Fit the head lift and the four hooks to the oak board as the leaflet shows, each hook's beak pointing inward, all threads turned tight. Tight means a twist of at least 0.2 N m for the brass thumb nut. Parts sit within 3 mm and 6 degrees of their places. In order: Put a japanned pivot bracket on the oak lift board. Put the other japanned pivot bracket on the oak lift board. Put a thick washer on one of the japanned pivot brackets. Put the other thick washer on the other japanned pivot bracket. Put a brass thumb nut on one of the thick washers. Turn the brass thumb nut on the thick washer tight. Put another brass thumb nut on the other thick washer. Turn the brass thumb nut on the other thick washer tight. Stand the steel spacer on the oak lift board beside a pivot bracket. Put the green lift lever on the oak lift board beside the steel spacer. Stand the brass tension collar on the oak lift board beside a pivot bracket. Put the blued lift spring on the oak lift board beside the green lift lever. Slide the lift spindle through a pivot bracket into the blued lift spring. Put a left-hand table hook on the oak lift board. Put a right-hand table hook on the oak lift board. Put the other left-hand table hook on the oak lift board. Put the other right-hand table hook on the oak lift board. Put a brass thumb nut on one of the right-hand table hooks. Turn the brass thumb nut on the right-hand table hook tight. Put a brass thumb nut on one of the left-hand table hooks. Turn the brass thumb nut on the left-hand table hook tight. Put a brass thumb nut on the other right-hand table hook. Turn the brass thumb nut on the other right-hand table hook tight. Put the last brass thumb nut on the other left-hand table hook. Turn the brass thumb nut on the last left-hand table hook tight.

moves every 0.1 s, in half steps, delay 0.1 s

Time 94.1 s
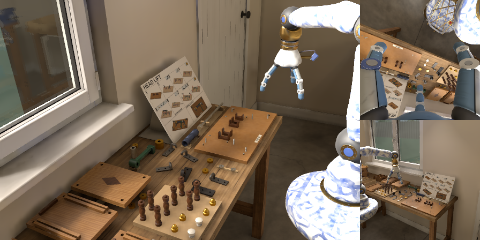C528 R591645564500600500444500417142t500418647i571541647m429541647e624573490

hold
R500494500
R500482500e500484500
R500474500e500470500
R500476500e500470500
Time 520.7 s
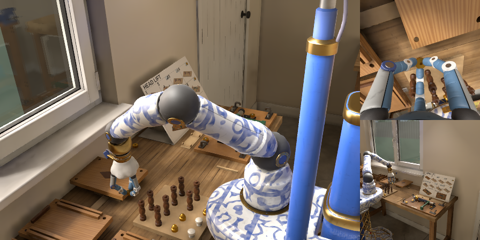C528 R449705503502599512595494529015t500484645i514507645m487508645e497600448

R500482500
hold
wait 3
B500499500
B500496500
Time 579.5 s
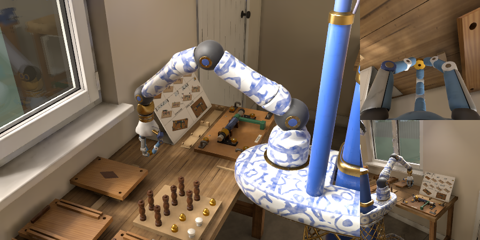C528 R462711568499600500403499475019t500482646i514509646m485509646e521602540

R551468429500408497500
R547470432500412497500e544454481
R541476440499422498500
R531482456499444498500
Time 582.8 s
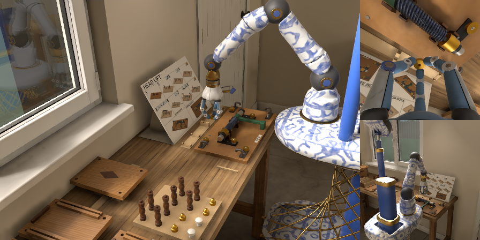C528 R532703627500600500460500408019t500482646i515508646m485509646e591585614

B493443500
B493445500
B493447500
Rm509492495 B493449500
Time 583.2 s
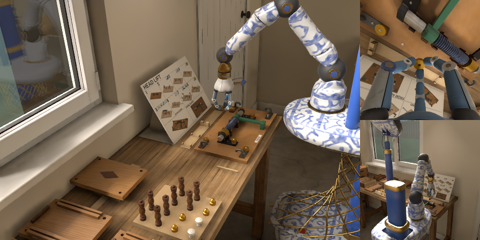C528 R546703648500600500460500408019t500482646i515508646m485509646e606585635

B493452500
B494455499
B495458499
B495462500
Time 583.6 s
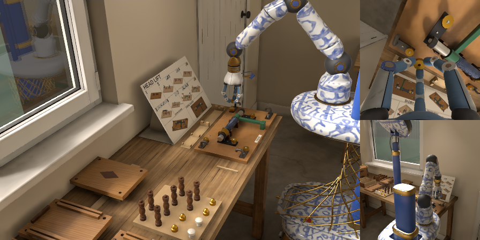C528 R559702666500600500460500408019t500481647i514508646m484508646e618585652

B495466500
B496470500
B497474500
B497478500
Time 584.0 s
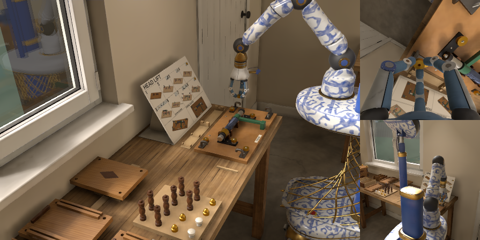C528 R568702678500600500460500408019t500481647i514508646m484508646e627585665

B498483500
B499487500
B499492500
Rt500510496i491492495m510494495
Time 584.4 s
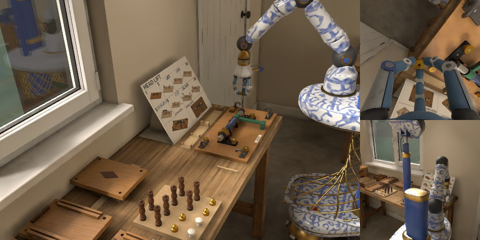C528 R572703685500600500460500408019t500481647i514508646m484508646e632585672

hold
hold
hold
hold
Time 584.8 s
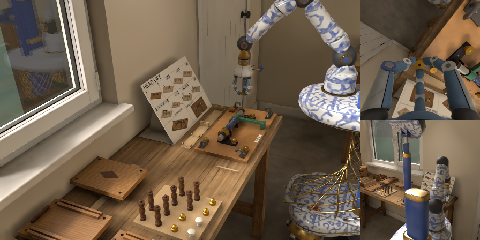C528 R573703686500600500460500408020t500481647i515508646m485509646e632585672

hold
R506500492500488500500
R515502480500474500500
R524504464500454500500
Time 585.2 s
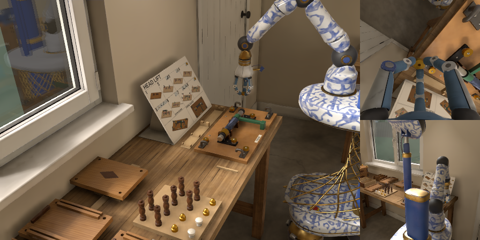C528 R574703684500600500466500406020t500481647i515508646m485509646e633585672

R536506449500436500500
R544508437500422500500t500511495i489492494m510493494
R547508432500412500500t500513494i488491493m512492493
R549508430500408500500t500514494i486490492m513491493
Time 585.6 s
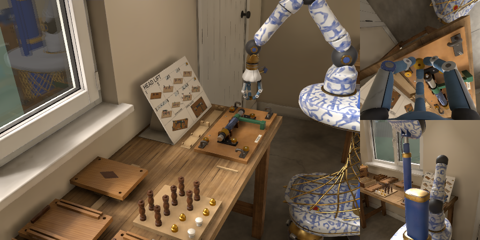C528 R582704672500600500517500401019t500481647i515508646m485509646e637582671

R550508429500408500500t500515493i485489491m514491492
R549510430502410499500
R547512435500414497500t500514493
R540516445499430498500
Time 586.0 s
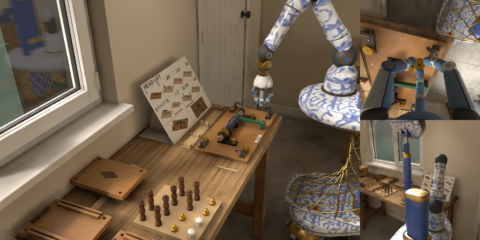C528 R593707657500600501577501436019t500482647i515508646m485509646e641579669

R529520457499446498500
R518520475499468498500
R507516489500486500500
R503508497t500510496i490492495m508493496
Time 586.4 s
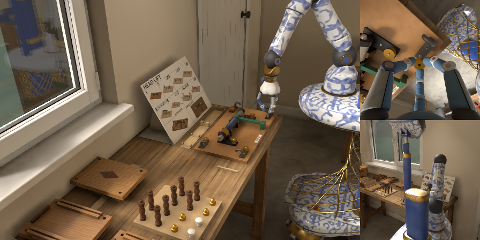C528 R598710649500600500594500465019t500482646i515508646m485509646e640580667

R502502499498498501500
hold
Ri490492494m509493495
R500498500
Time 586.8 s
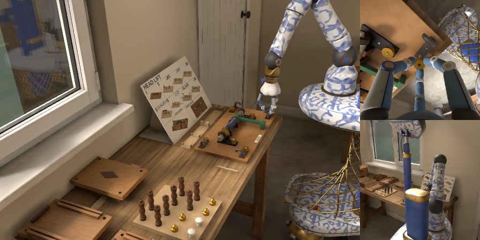C528 R599711649500600500595500468020t500481647i515508647m484509646e639580667

R500498503
R501500504
R501502504
R501504507
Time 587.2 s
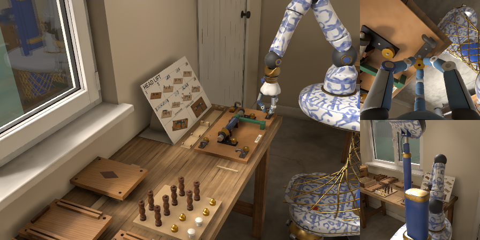C528 R599711649500600500595500468019t500481647i515508646m484509646e640580668

R501506507
R500508503
R500510500
R500510500
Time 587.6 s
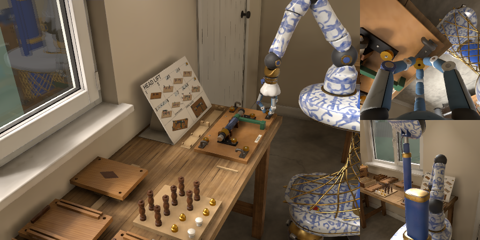C528 R599713650500600500595500468019t500481647i515508646m484509646e639581668

R500510500
R500510500
R500510500
R500510500
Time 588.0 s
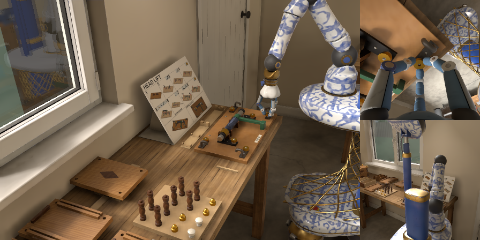C528 R599716650500600500595500468019t500481647i515508646m484509646e637582668

R500508500
R500500500t500512494i490492494
Rt500513494i488491493m511492494
hold
hold
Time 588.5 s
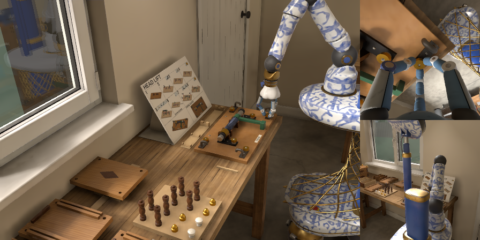C528 R599716650500600500595500468019t500482647i515508646m485509646e636583667

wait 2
R501500502500504500500i489491494
R501500502500526500500t500510496i491493495m508493496
R498502501500548500500
R498504501500558500500t500511495i490492495m510492495
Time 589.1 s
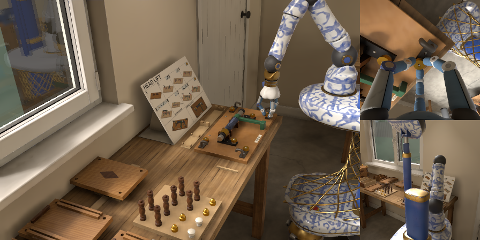C528 R599716650500600500590500455019t500481647i515508646m484509646e636582667

R498504501500564500500t500512495i489491494m511491494
R498504501499584498500t500513494i488490493m512491493
R500504500499604498500t500512494
R501504502500614500500i489491493
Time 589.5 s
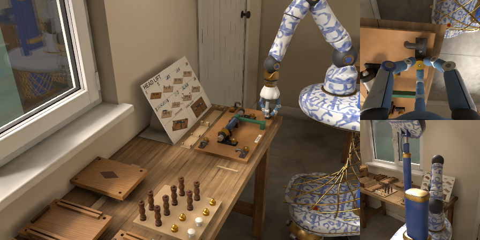C528 R599717650500600500551500414019t500482646i515508646m485509646e636582663

R501502502500618500500i488491493
R501502502500618500500e503502461
R501504502500618500500i487490493m512489493
R501502502500616500500
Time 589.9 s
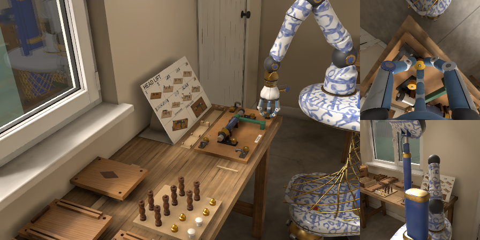C528 R599717650500600500476500403019t500482646i514509646m485510646e637582655

R501502502499616498500
R501504502499618498500
R503504500500618500500t500509496i490492495m509492495
R503502500500618500500t500503499i496497499m503497499e504508458
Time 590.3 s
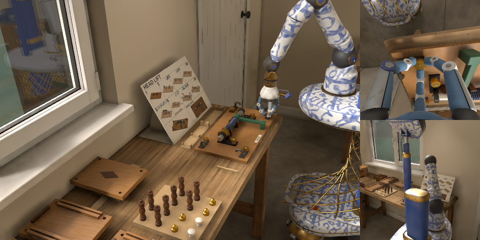C528 R598717650500600500405500468019t500482646i515509646m485509646e638582649

R503502500499610498500t500499500i500501500m499500500
R503504500499568498500t500499500i501501500m499500500
R503504500t500498500m498500500
R503502500502504499500t500498500i502501500m498500500
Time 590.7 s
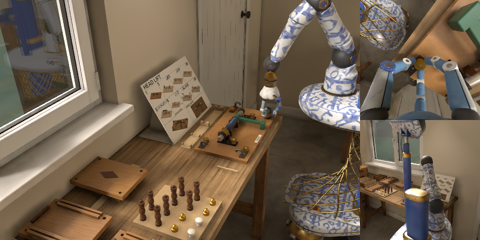C528 R598717650500600500404500529023t500481646i516510647m483511647e639583642

Rt500498500
Ri501500499
R500498500500492500500
R498496501500450500500
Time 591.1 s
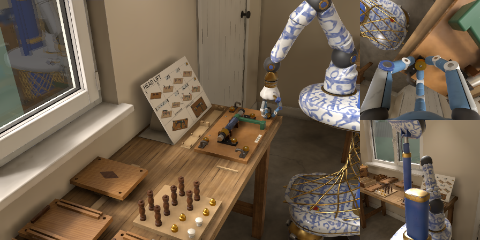C528 R599717650501600500405501530027t500479646i518511647m481511647e639584641

R498494501500406500500
R498494501500388500500
R498496501500384500500i501501500
R500500500500384500500t500499500m499500500
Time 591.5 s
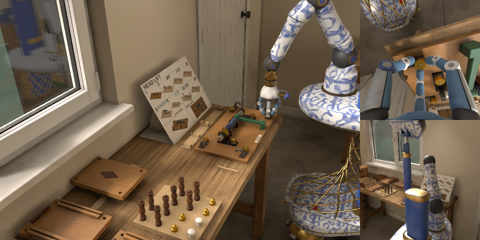C528 R599716650501600500404501472027t500479646i518511646m481511647e638582647

R500500500500386500500i502501500
R500500500500384500500e498498528
R500500500500384500500t500499500
R500500500500384500500
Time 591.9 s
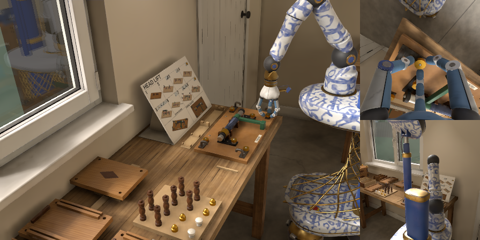C528 R599716650500600500472501404029t500478646i520512646m481511647e637582654

R501502502500384500500
R501504502500384500500
R500504500500386500500t500502501i498499501m503498500
R500502500500386500500t500504501i497498501m505497500e493504526
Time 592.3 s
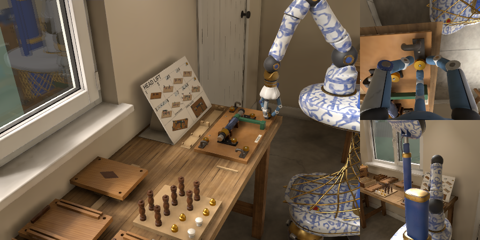C528 R599717650500600500557500418030t500477646i520512646m481511647e636582662

R501500502500400500500t500505500i496497500
R501500502500484500500t500502499i498498499m502499499
R501500502500572500500t500505497i494496496m507497496
R502498499500610500500t500509496i489494494m514494493
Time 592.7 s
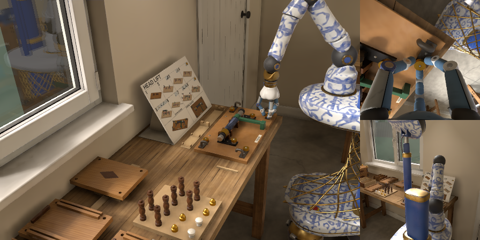C528 R599717650500600500582500443023t500480647i517509646m483510647e635583666

R500498500500616500500t500511495i487493493m515490491
R500498500500616500500i487495494
R500498500500616500500m514489492
R500498500500616500500t500509496m513489492
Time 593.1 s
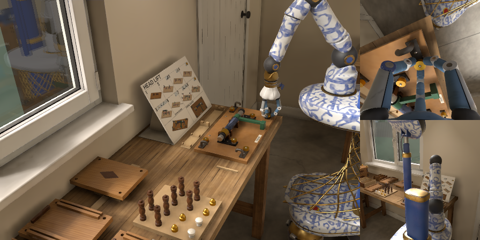C528 R599717650500600500509500400019t500483646i515507645m485510646e636582659

R500498500500616500500i487496494e508500462
R500498500500616500500
R500498500500616500500
R498498501500616500500
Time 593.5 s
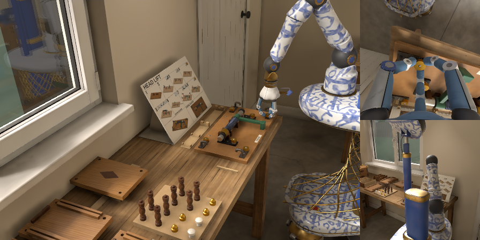C528 R599717650500600500428501431019t500483646i515508645m485510646e637582651

R500498500500616500500t500507497i490497495m510491494
R501498502500616500500t500502499i496499498m503497498e508504462
R501498502500598500500t500499500i501500500m499500500
R501496502500516500500t500499500i501501500m499501500
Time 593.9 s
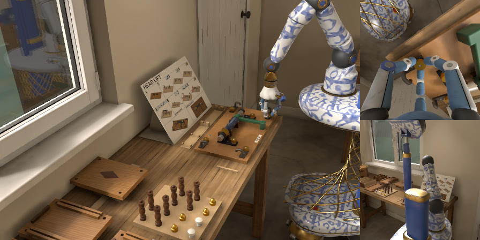C528 R598717650501600500400501501020t500482646i516508645m485510646e638583644

R501494502500430500500t500498500i501501500m498500500
R501494502500390500500i501501500m499501500
R500498500500382500500
R499500498500384500500
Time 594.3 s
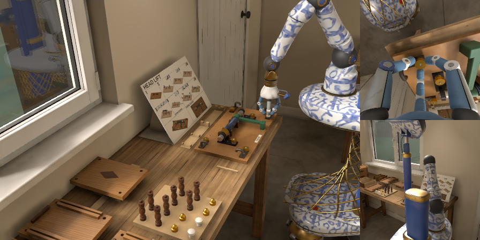C528 R599716650501600500408501462025t500480646i518509646m482512647e639582647

R500500500500384500500
R501498502500384500500t500499500i500501500m499500500e496498527
R500498500500384500500
R500502500500386500500m499500500
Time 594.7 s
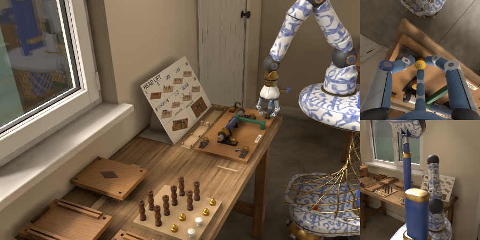C528 R599716650500600500472500404026t500479646i518510646m482512647e638582654

R501504502500386500500t500499500i501501500m499500500
R501502502500384500500i501501501
R500502500500384500500t500502501i499500501m502498500
R500502500500384500500t500504501i497498501m504497500
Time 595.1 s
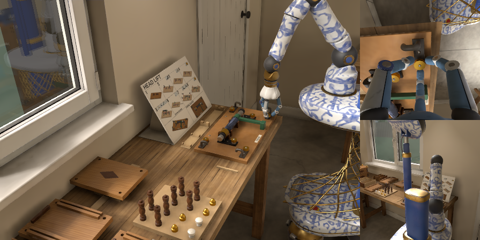C528 R599717650500600500557500418028t500478646i519511646m481512647e636582661

R500500500500400500500t500504500i496498500m504497500
R501500502500484500500t500503498i496498498m504497498
R501500502500572500500t500507496i491495495m510495494e505496472
R502500499500610500500t500510495i488493493m514492492
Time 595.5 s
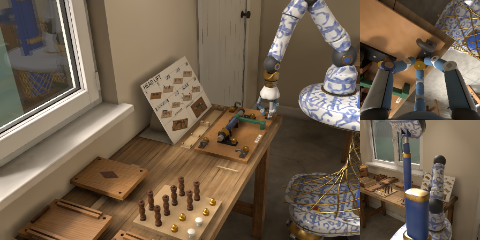C528 R599717650500600500583500444022t500481646i515509646m483510647e635583666

R500498500500618500500t500510495m515491491
R500498500500616500500m514491493
R500498500500616500500
R500498500500616500500i489494494m513491493
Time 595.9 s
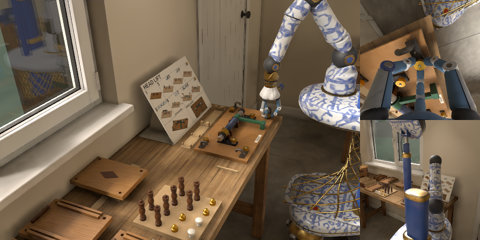C528 R599717650501600500509500400020t500482646i515508645m485510646e636582658

R500498500500616500500
R501498502500616500500e508500462
R501498502500616500500
R501498502500616500500
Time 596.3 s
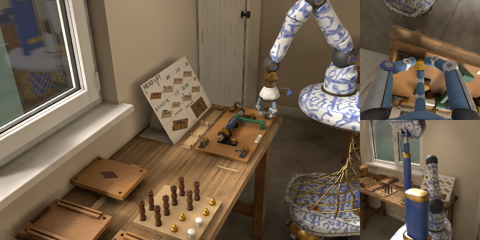C528 R598717650500600500428500431020t500482645i515508645m485510646e637582651

R501498502500616500500t500507497i491495495m510492494
R503498500500616500500t500502499i497498498m503497498
R503498500500608500500t500499500i500501500m499500500
R502498499500566500500t500499500i500501500m499500500
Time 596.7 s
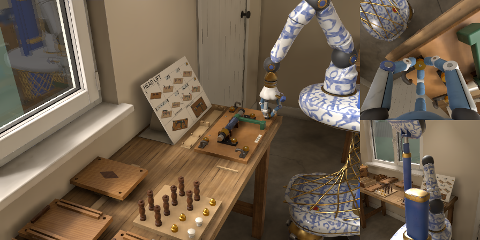C528 R599717650500600500401500512021t500482646i516509646m484511646e638583644

R500498500500522500500t500498500i501501500m498500500
hold
hold
R500496500500450500500e502496509
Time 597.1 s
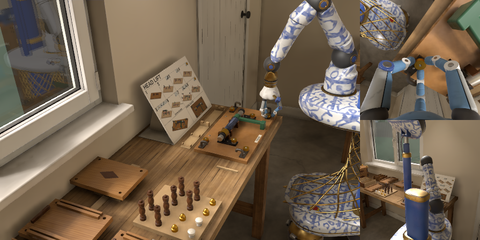C528 R599717651500600500405500531025t500480646i518510646m482512646e639584642

R500494500500400500500
R501496502500384500500m499500500
R500498500500384500500
R500498500500384500500
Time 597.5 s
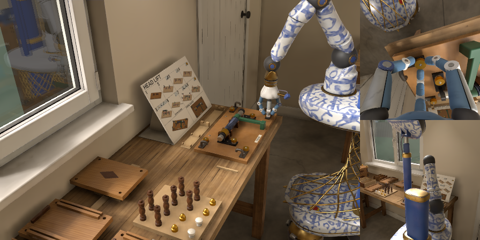C528 R599716650500600500408500461026t500479646i518510646m482512646e639582646

R500500500500384500500t500499500i501501500
R500500500500386500500t500498501m499500500
R500500500500386500500i502501501
R501500502500384500500e495500525
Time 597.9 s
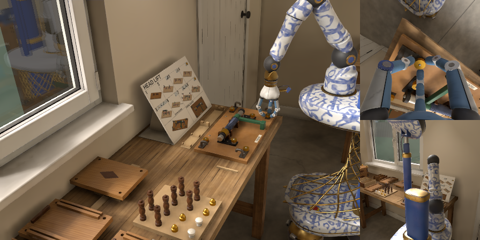C528 R599716650500600500471500404028t500478646i519511646m481512646e638582654

R501502502500384500500
R500504500500386500500
R501504502500384500500t500503500i497499500m502499500
R501502502500384500500t500505500i495498500m504498500
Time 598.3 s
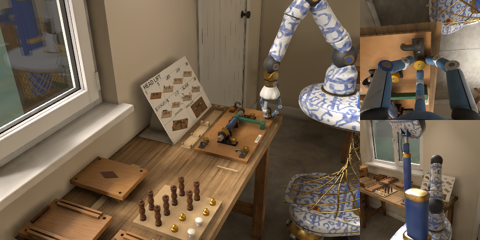C528 R599717650501600500557500418029t500478647i520511647m481512646e636582661

R501500502501402502500t500505500i495497500m504497500
R500498500500484500500t500501499i498499499m501499499
R500500500500570500500t500505497i494496496m507497496
R499500498500610500500t500509495i489494493m512494493
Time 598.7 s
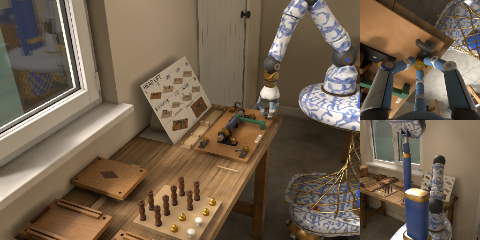C528 R599717650501600500583500444022t500480647i516509646m483510646e635583666

R499498498500618500500t500511495i486493492m513491492
R500498500498616501500i487494493m512491493e508496462
R500498500498616501500m512490494
R500498500500616500500t500509496
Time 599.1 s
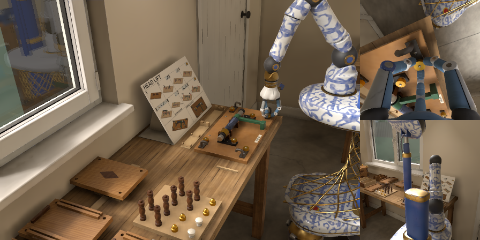C528 R599717650500600500509500400019t500483645i515508645m485511645e636582658

R498498501500616500500i487495493
R498498501500616500500
R498498501500616500500
R500498503500616500500
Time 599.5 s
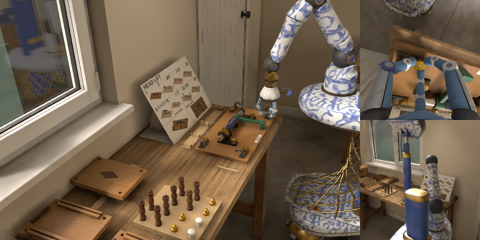C528 R599717650500600500428500431019t500483645i515508645m485511646e637582651

R501498502499616498500t500507497i489496495m508492495e508504462
R501498502499616498500t500502499i496499498m503497498
R501498502500600500500t500499500i501500500m499500500
R503496503500516500500t500499500i501501500m499500500
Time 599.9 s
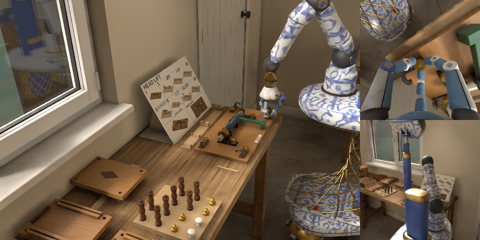C528 R598717650500600500401500511021t500482646i516508646m485511646e638583643

R503494503500430500500t500498500i501501500m498500500
R501494502500390500500
R500498500500382500500
R499500498501384502500
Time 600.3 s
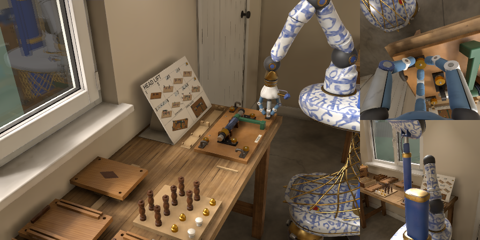C528 R599716650500600500408500462025t500480646i518510646m483512646e639582647

R500500500501384502500
R501498502502384499500e496498527
R500498500502384499500t500499500i501501500m499500500
R502502499500384500500
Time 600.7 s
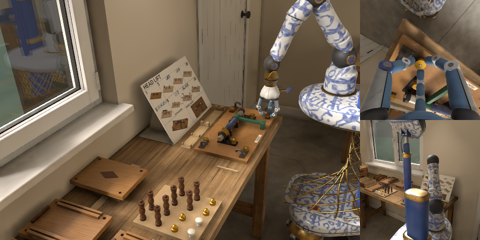C528 R599716650500600500472501404026t500479646i518509646m482512646e638582653

R501504502500386500500
R501502502500386500500t500499500m499500500
R500502500500384500500t500501501i499500501m501498501
R500502500500384500500t500503501i497499501m503497501e493504526
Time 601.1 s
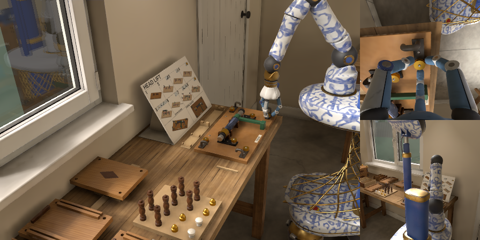C528 R599717650500600500557500418028t500478646i519510646m481512646e636582661

R500500500500402500500t500504500i496498500
R500500500500482500500t500502499i497499499m503498499
R501500502500570500500t500506497i493496496m508496495
R502500499500610500500t500510495i488493493m514493492
